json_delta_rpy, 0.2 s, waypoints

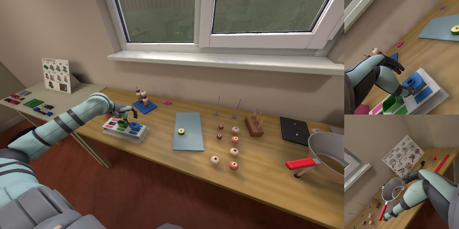R 339 -405 344, 64 72 -29, 64 -70 -31, 81, tips 13 -10 103, 18 89 104, 3 90 105. L 448 488 118, 1 -11 -99, -99 -12 1, 46, tips 13 -10 105, 18 -68 105, 4 -69 105. Base. Head 29 33. Camera 160 44 562, 62 41 -67, 48 -87 -8

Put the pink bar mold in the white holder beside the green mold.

{"right": {"position": {"x": 0.2, "y": 0.1, "z": -0.2}}, "left": {"position": {"x": 0.0, "y": -0.3, "z": 7.3}, "rotation": {"roll": 0.0, "pitch": 0.1, "yaw": 0.0}, "thumb": {"thumb_x": 0.2, "thumb_y": 0.4, "thumb_z": 0.0}, "index": {"index_x": 0.4, "index_y": -0.5, "index_z": 0.0}, "middle": {"middle_x": 0.0, "middle_y": 0.8, "middle_z": 0.0}}, "base": {"forward": 0.2, "left": -0.1, "turn_left": 0.0}}
